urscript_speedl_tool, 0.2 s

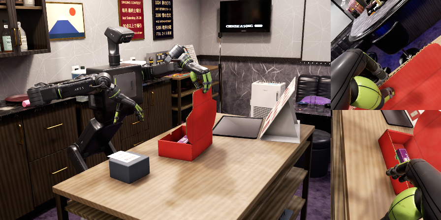R -187 438 1543, -1 100 0, 94 1 35, 96, tips 15 -12 123, 21 104 125, 4 106 125, -13 107 121, -28 104 102. L 160 300 1506, 22 97 -15, -76 26 60, 0, tips 16 -40 123, 19 -52 124, 3 -50 125, -13 -48 121, -27 -49 109. Base. Camera 592, -1 25 97, 100 3 0

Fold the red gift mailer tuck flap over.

speedl(in_tool([-0.011, 0.002, -0.002, -0.06, -0.02, 0.04]), a=5) # right
rq_move(0) # right
set_thumb([-0.003, 0.011, 0.001]) # right
set_index([0.000, -0.017, 0.003]) # right
set_middle([0.000, -0.014, 0.000]) # right
set_ring([0.000, -0.014, 0.000]) # right
set_little([0.000, -0.008, 0.005]) # right
speedl(in_tool([-0.002, 0.006, -0.002, 0.05, 0.01, 0.01]), a=5) # left
rq_move(253) # left
set_thumb([0.000, 0.000, 0.000]) # left
set_index([0.000, 0.000, 0.000]) # left
set_middle([0.000, 0.000, 0.000]) # left
set_ring([0.000, 0.000, 0.000]) # left
set_little([0.000, 0.000, 0.000]) # left
set_base([0.000, 0.000, 0.00])
